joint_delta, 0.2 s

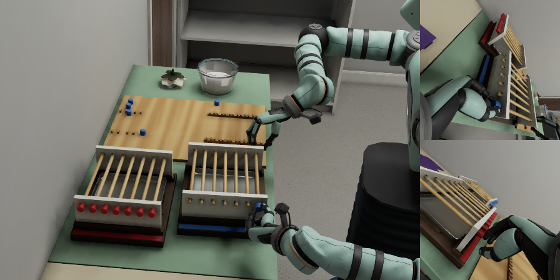R joints 97 25 -77 108 64 -92 125, 477 131 90, 18 23 -96, 94 26 23, 14, tips 13 26 105, 20 52 105, 6 53 105. L joints -11 65 23 104 142 -64 79, 434 388 88, 22 -98 1, -73 -15 67, 4, tips 13 -28 104, 13 -51 105, 6 -38 53. Torso joints 195. Base. Camera 337 1357 890, 18 -82 -54, -97 -25 4

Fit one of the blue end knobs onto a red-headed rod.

R500500500500500500500501t500500500i500500500m500500500 L500500499500499500500496t501495498i500506498m500500501 B500500500
